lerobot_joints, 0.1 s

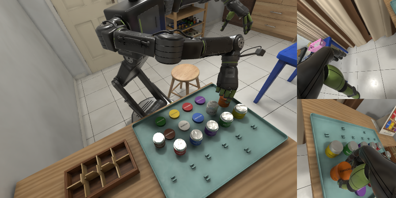R joints 91 3 -108 69 -109 99 -46, 549 -53 64, 0 1 -100, 40 -92 -1, 31, tips 15 15 124, 15 78 125, 6 43 74, -10 40 66, -21 39 59. L joints 71 70 -54 127 66 -86 52, 437 281 208, 0 0 -100, -100 0 0, 96, tips 15 12 123, 21 -106 124, 4 -106 125, -13 -107 122, -28 -104 102. Torso joints 383. Base. Camera 607 -566 570, -52 45 -73, 77 62 -17
{"right_j1.pos": 91.1, "right_j2.pos": 2.7, "right_j3.pos": -107.8, "right_j4.pos": 69.4, "right_j5.pos": -109.2, "right_j6.pos": 99.1, "right_j7.pos": -46.2, "right_grip.pos": 32, "right_thumb_x.pos": 14.9, "right_thumb_y.pos": 15.3, "right_thumb_z.pos": 124.3, "right_index_x.pos": 15.3, "right_index_y.pos": 78.3, "right_index_z.pos": 125.3, "right_middle_x.pos": 6.0, "right_middle_y.pos": 43.5, "right_middle_z.pos": 74.0, "right_ring_x.pos": -9.9, "right_ring_y.pos": 40.0, "right_ring_z.pos": 66.0, "right_little_x.pos": -21.3, "right_little_y.pos": 38.9, "right_little_z.pos": 59.5, "left_j1.pos": 70.5, "left_j2.pos": 70.5, "left_j3.pos": -53.6, "left_j4.pos": 127.4, "left_j5.pos": 66.0, "left_j6.pos": -85.9, "left_j7.pos": 52.0, "left_grip.pos": 100, "left_thumb_x.pos": 15.1, "left_thumb_y.pos": 12.0, "left_thumb_z.pos": 123.1, "left_index_x.pos": 21.1, "left_index_y.pos": -105.6, "left_index_z.pos": 124.2, "left_middle_x.pos": 4.0, "left_middle_y.pos": -106.2, "left_middle_z.pos": 125.3, "left_ring_x.pos": -12.5, "left_ring_y.pos": -106.9, "left_ring_z.pos": 121.5, "left_little_x.pos": -28.1, "left_little_y.pos": -104.4, "left_little_z.pos": 102.2, "t1.pos": 383.0, "forward.pos": 0.0, "left.pos": 0.0, "turn_left.pos": 0.0}

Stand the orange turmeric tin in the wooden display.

{"right_j1.pos": 91.1, "right_j2.pos": 2.7, "right_j3.pos": -107.8, "right_j4.pos": 69.4, "right_j5.pos": -109.2, "right_j6.pos": 99.1, "right_j7.pos": -46.2, "right_grip.pos": 14, "right_thumb_x.pos": 15.9, "right_thumb_y.pos": 33.3, "right_thumb_z.pos": 121.3, "right_index_x.pos": 16.3, "right_index_y.pos": 60.4, "right_index_z.pos": 122.3, "right_middle_x.pos": 6.0, "right_middle_y.pos": 43.5, "right_middle_z.pos": 71.0, "right_ring_x.pos": -9.9, "right_ring_y.pos": 40.0, "right_ring_z.pos": 63.0, "right_little_x.pos": -21.3, "right_little_y.pos": 38.9, "right_little_z.pos": 57.5, "left_j1.pos": 70.5, "left_j2.pos": 70.5, "left_j3.pos": -53.6, "left_j4.pos": 127.4, "left_j5.pos": 66.0, "left_j6.pos": -85.9, "left_j7.pos": 52.0, "left_grip.pos": 100, "left_thumb_x.pos": 15.1, "left_thumb_y.pos": 12.0, "left_thumb_z.pos": 123.1, "left_index_x.pos": 21.1, "left_index_y.pos": -105.7, "left_index_z.pos": 124.2, "left_middle_x.pos": 4.0, "left_middle_y.pos": -106.2, "left_middle_z.pos": 125.3, "left_ring_x.pos": -12.5, "left_ring_y.pos": -106.9, "left_ring_z.pos": 121.5, "left_little_x.pos": -28.1, "left_little_y.pos": -104.4, "left_little_z.pos": 102.2, "t1.pos": 383.0, "forward.pos": -0.1, "left.pos": -0.2, "turn_left.pos": 0.0}
